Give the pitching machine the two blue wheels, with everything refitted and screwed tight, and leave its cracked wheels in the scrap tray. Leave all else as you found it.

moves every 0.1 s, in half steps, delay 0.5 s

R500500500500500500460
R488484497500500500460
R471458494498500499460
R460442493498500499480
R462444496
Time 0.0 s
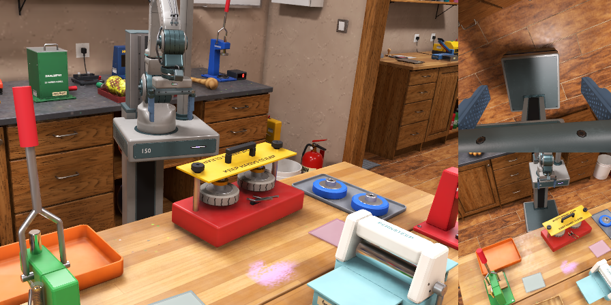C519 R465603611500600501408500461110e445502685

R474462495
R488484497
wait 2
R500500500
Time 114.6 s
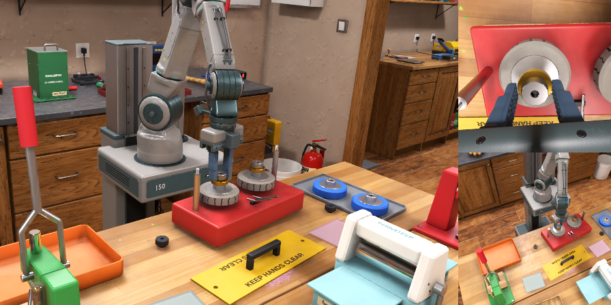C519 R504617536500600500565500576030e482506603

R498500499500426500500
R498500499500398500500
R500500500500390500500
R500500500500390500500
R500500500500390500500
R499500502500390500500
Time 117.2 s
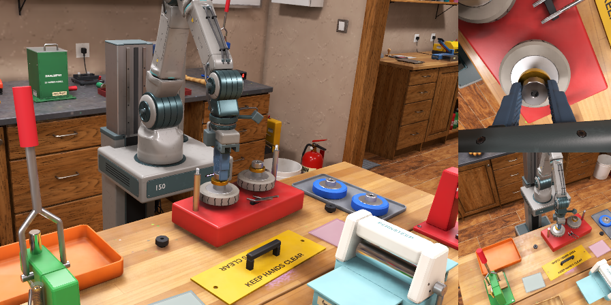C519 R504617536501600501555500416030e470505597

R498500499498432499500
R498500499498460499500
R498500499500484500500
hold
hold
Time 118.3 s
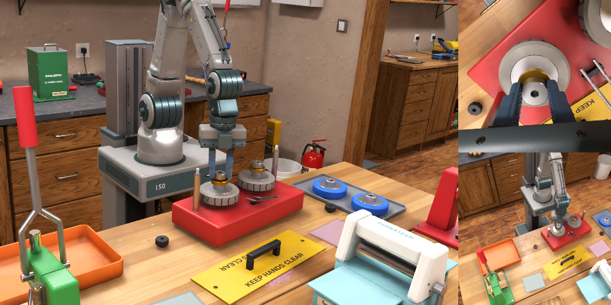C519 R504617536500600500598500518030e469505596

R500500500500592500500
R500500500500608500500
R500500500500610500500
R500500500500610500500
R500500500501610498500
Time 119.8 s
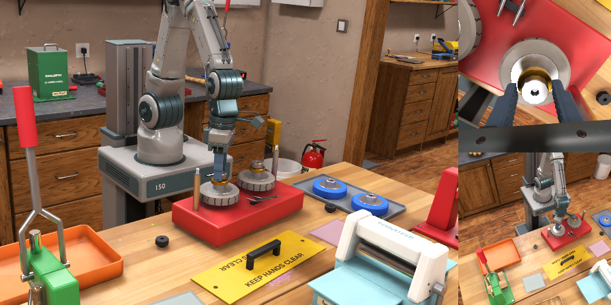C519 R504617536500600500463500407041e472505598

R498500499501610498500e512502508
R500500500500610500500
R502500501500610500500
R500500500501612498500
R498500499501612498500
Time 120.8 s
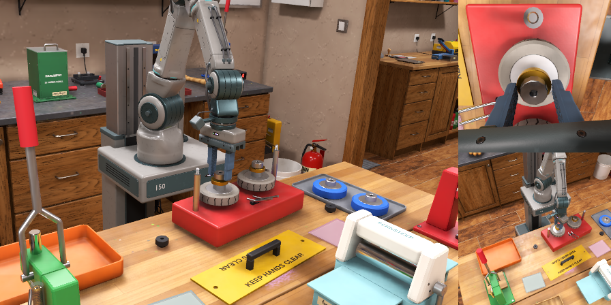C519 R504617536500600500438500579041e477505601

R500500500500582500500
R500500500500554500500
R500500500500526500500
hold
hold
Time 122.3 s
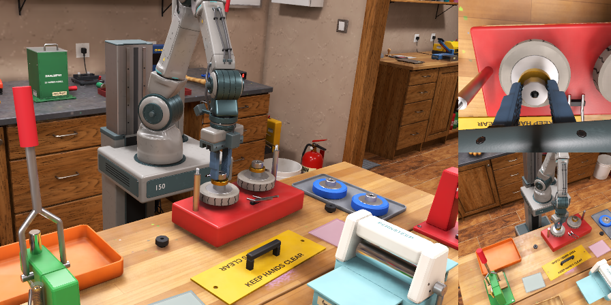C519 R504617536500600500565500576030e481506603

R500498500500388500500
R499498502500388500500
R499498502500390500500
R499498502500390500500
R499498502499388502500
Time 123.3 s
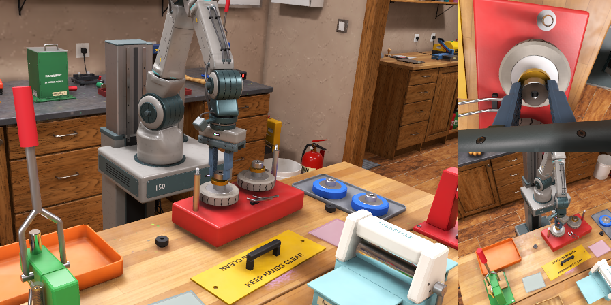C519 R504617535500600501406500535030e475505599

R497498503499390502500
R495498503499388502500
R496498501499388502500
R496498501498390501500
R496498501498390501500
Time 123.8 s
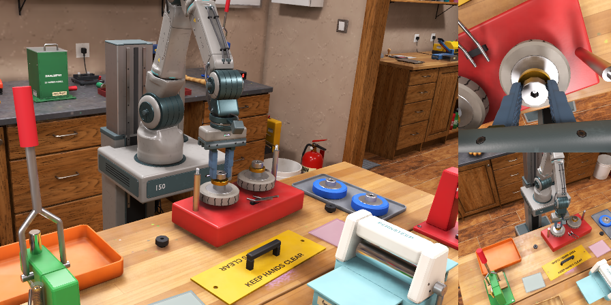C519 R504616535501600500423501437030e473505598

R496498501498390501500
R496498501498390501500
R496498499498388501500
R496498499498388501500
R496498499498390499500
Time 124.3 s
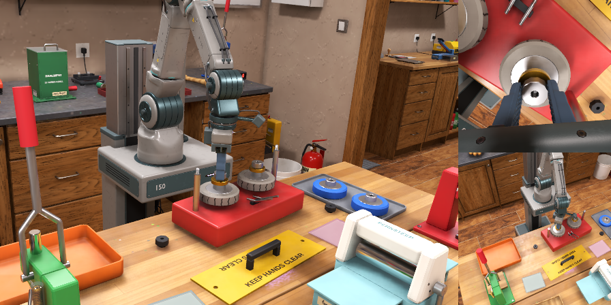C519 R504616536501600501516501401030e471505597

R496498499498396499500
R496498499498418499500
R498498499498446499500e503498503
R499498498498474499500
hold
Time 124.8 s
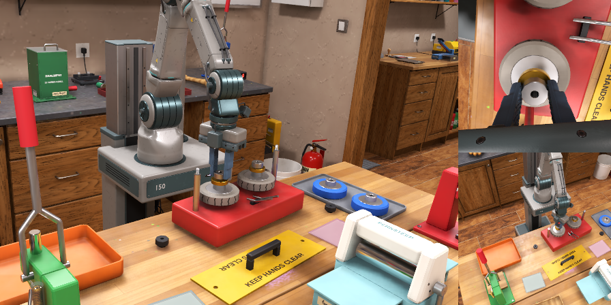C519 R504616536500600501593500464030e469505596

hold
R499498498498500499511
hold
R498500499
hold
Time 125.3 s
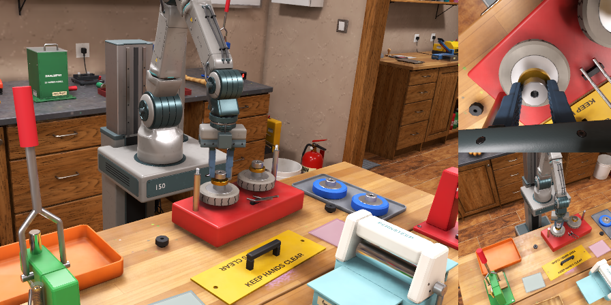C519 R504616536500600501598500518030e470504596

R500500500500512500500
R500500500500552500500
R500500500500590500500
R500500500502608501500
R500500500502610499500
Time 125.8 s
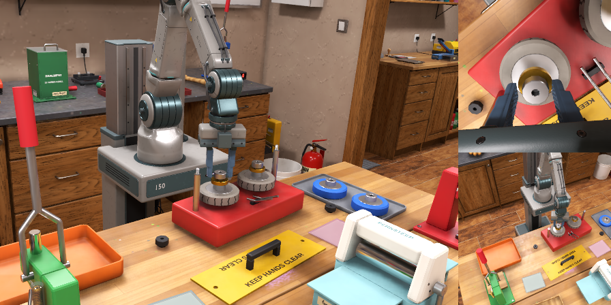C519 R504616536500600500598500518041e469504596

R500500500501610498500
R500500500500612500500
R500500500500612500500
R500500500500610500500
R499500502500610500500
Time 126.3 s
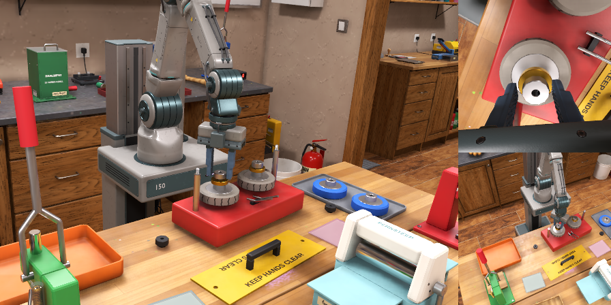C519 R504616535500600500588500453041e470504597

R500500500500610500500
R500500500501610498500
R500500500501612498500
R498498499502612501500
R500500500502610501500
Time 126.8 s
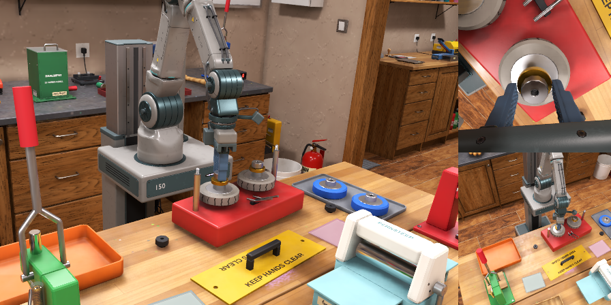C519 R504616535500600500504500400041e472504598

R500500500501610498500
R500500500499610498500
R500500500500610500500
R500500500502610501500
R500500500500612500500e514502508
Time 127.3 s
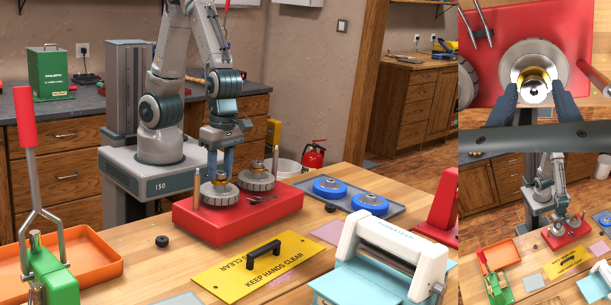C519 R504616536500600500415500447041e474505598

R500500500498612499500
R502500501501610498500
R500500500501610498500
R498500499500610500500
R500500500500610500500
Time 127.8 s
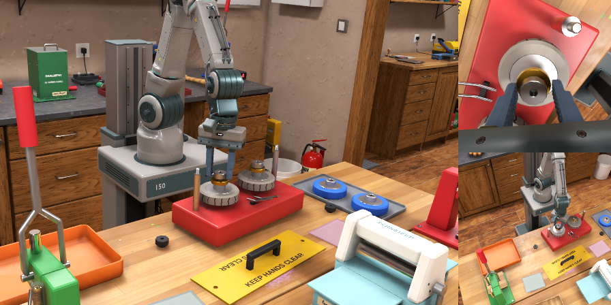C519 R504616535500600501411500546041e476505600

R500500500500610500500
R500500500500604500500
R500498500500582500500
R500498500500554500500
R498500499500526500500
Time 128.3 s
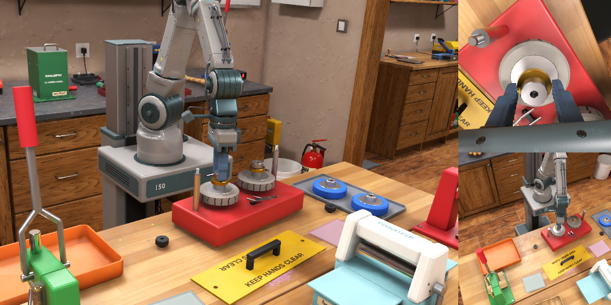C519 R504616536500600500495500600041e479505601

R500502500500508500500
hold
R500500500500500500460
hold
hold
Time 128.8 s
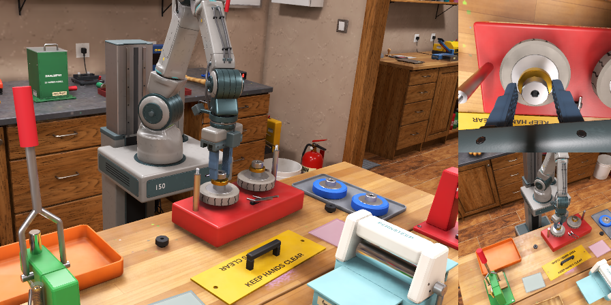C519 R504616536500600500564500577041e481506602

hold
R498500499500488500500
R498500499500450500500
R500498500500414500500
R500498500500398500500
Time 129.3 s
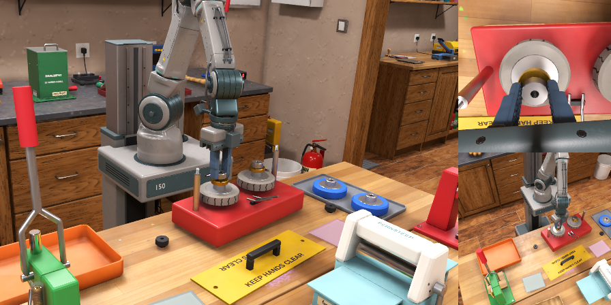C519 R504616536500600500566500575030e481506602

R500498500500396500500
R500498500500396500500
R500498500500394500500
R499498502500394500500
R499498502500396500500
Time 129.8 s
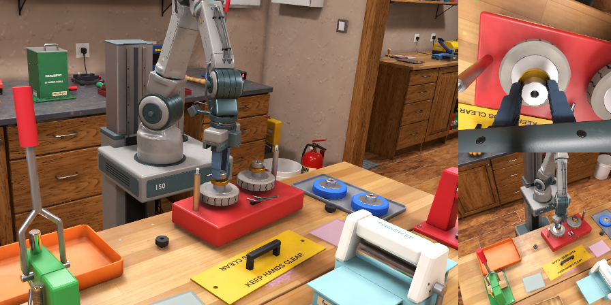C519 R504616535500600500527500596030e479505601

R499498502499396502500
R499498502498394501500
R499498502500394500500
R498496501500396500500
R497496503500396500500
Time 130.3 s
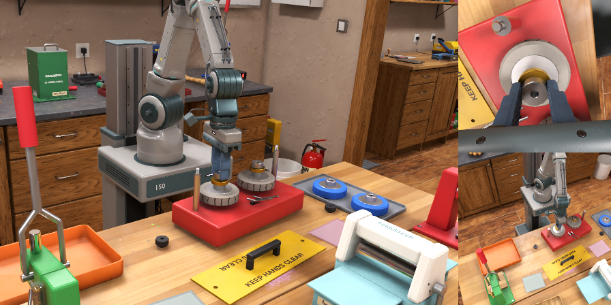C519 R504616535500600501434500575030e476505600

R497496503499396502500
R497496503499394502500
R497496503499394502500
R497496503499396502500
R496496501499396502500
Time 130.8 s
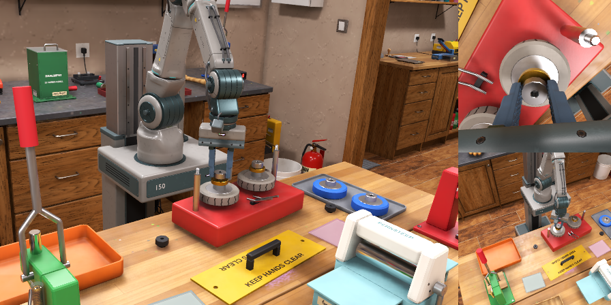C519 R504616535501600500401501487030e473505599

R496496501499394502500
R496496501499394502500
R496496501498396501500
R496496501498396501500
R496496501498396501500
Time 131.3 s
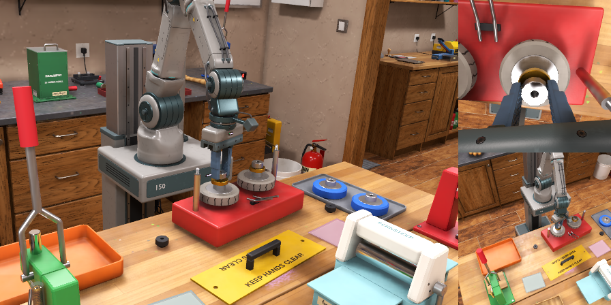C519 R504616535501600500457501410030e472504598

R496498499499400502500
R496498499499422502500
R496498499499448502500
R498498499500474500500
hold
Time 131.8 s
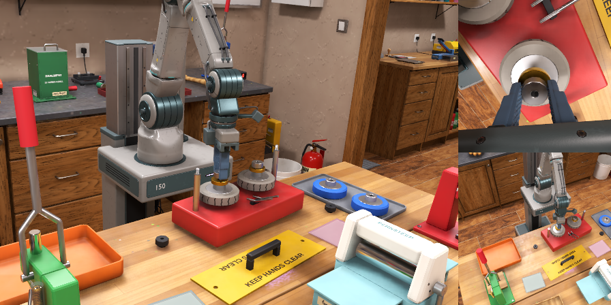C519 R504616536501600500552500415030e470504597

hold
R498496499
R499482496500510500500
R502470492500518500500
R511472489500528500500
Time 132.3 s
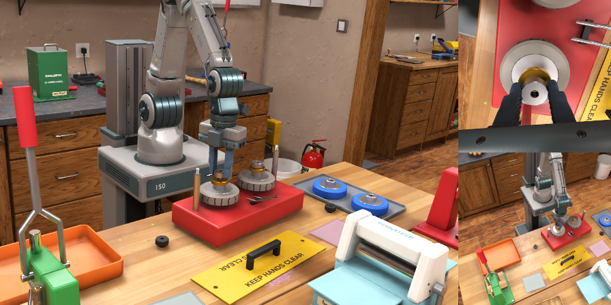C519 R504615536500600500588500453030e469504597

R520482481500536500500e516504496
R521492477500538500500
R523496475500538500500
R521498475500538500500
R521500475500538500500
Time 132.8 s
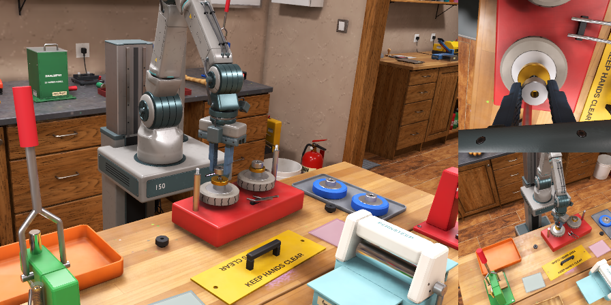C519 R504611534501600500583500445030e469504598

R521506477500538500500
R518512478500538500500
R515518481500538500500
R515524483500538500500
R512526487499538498500
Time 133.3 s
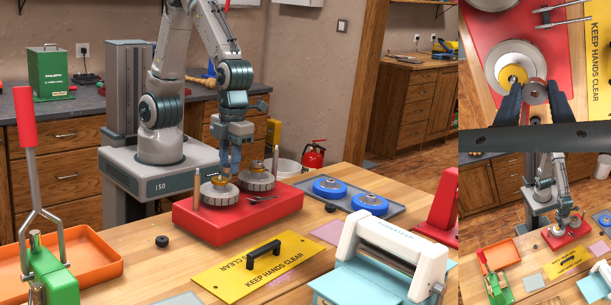C519 R510610528500600500558500419030e475506594

R509528490499538498500
R506530493500540500500
R505532495500538500500
R505532495500538500500
R503532497500538500500
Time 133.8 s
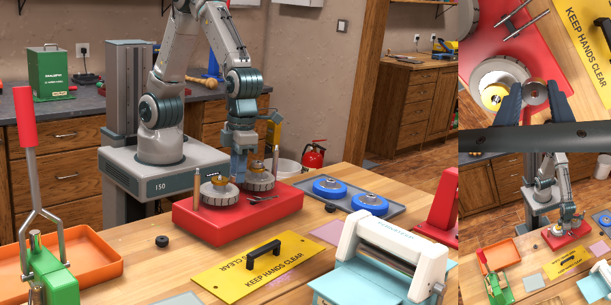C519 R515614523500600500525500403030e481509588

R501532498500538500500
R501532498500538500500
R502528501500536500500
R500526500500530500500
R498526499501520498500
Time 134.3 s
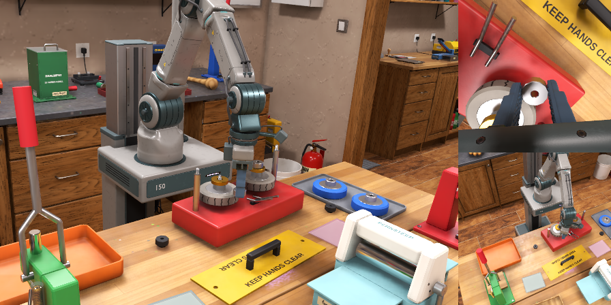C519 R517623521500600500489500401030e486512584

R500524500500508500516
R499514502500502500500
hold
R500500500
hold
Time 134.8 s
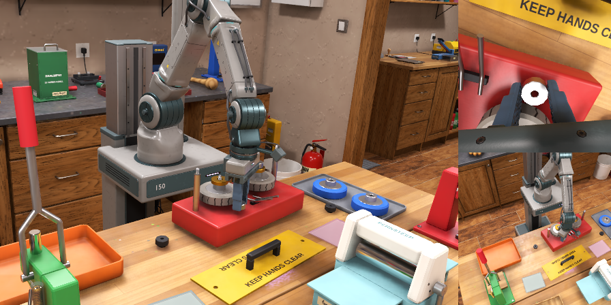C519 R517631521500600500458500409030e491515582

hold
hold
R498470499500500500514
R497438503
R488416515
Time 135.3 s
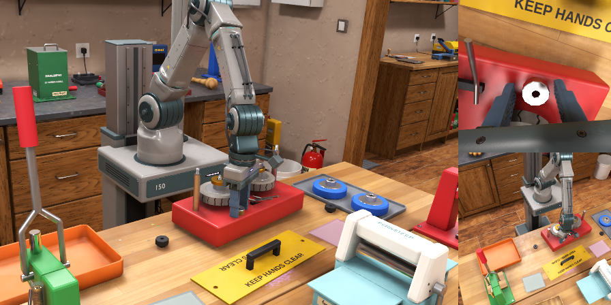C519 R517634521500600500456500410046e492516581

R476412527
R459426545
R447450558
R452480553
R465502538
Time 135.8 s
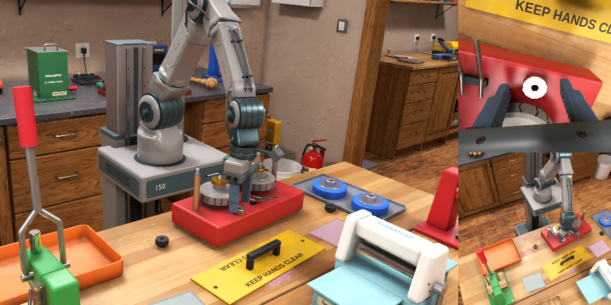C519 R517625522500600500456500410060e486512587

R483510518
hold
R500500500
hold
R500502500
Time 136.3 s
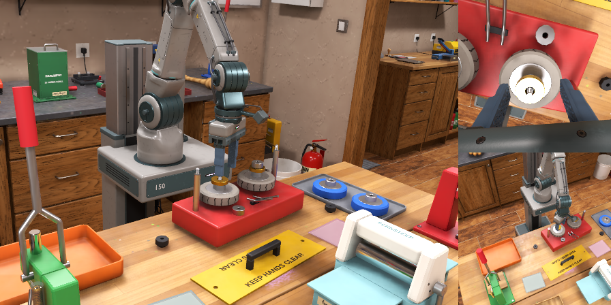C519 R505611534501600500456500410060e472504600

R500520500
R501536502
R501538502
R499530502
R500514500
R500504500
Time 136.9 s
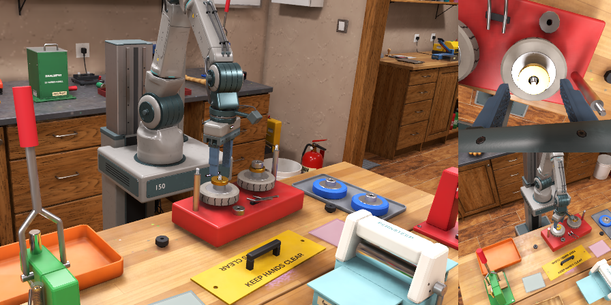C519 R504613535500600500456500410060e472504599

hold
R500500500499500502460
R500500500499500502460
R500500500500500500460
R500500500500500500490
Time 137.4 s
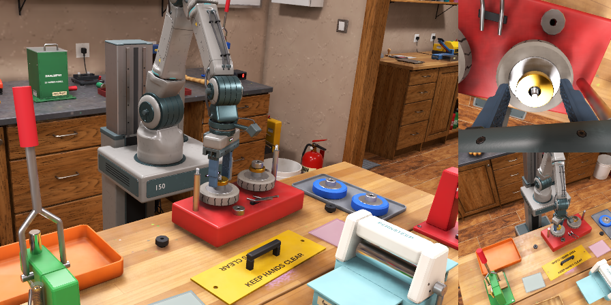C519 R504620535500600500456500410060e475505597

R500494500500500500490
R500482500500500500490
R500474500
R500472500
R500476500
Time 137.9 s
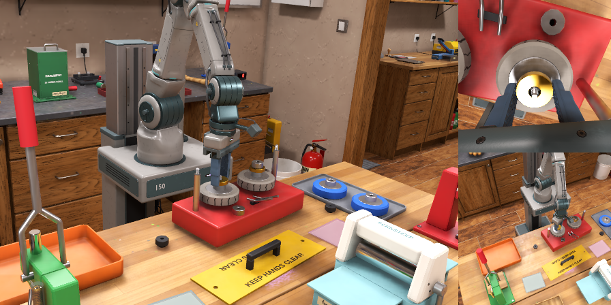C519 R504620535500600500456500410042e475506597

hold
hold
hold
hold
R500490492500510500500
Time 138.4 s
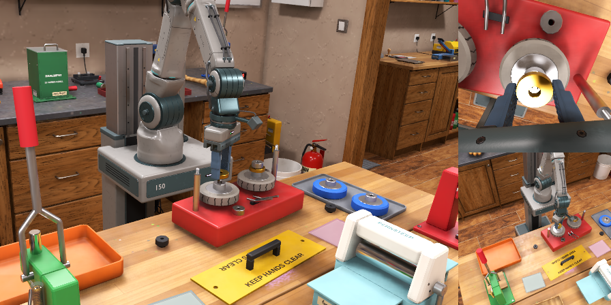C519 R504614536500600500456500410042e473504599

R501480482501520498500
R499480466501526498500
R498486456500532500500e524508482
R500492448500534500500
R502496449500534500500
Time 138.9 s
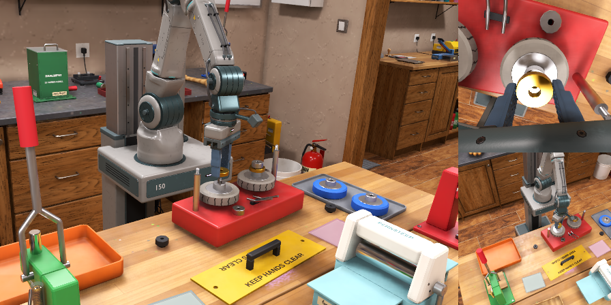C519 R504614535500600500453500411042e473504599

R500504448500536500500
R497512451500536500500
R499526458498534499500
R499536466498534499500
R499542475500534500500
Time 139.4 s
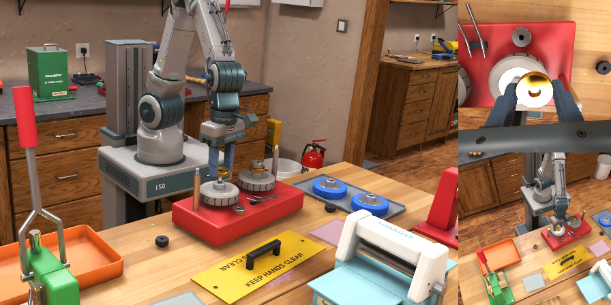C519 R504610523500600500430500429042e478507594

R501546482500534500500
R501550490500536500500
R500550494500534500500
R501544496500530500500
R501538498498524499500
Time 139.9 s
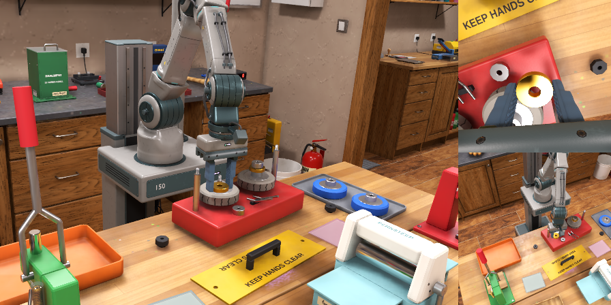C519 R504618513500600500410500456042e486512585

R500530500498514499500
R499524502500506500516
R498514501
hold
hold
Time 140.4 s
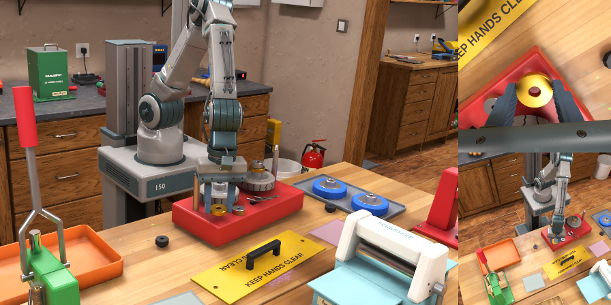C519 R504631511500600500401500484042e493518579

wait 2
R502472501500506500491
R501442502500514500500
R504422509500524500500
R509416519500534500500
R519422536500536500500
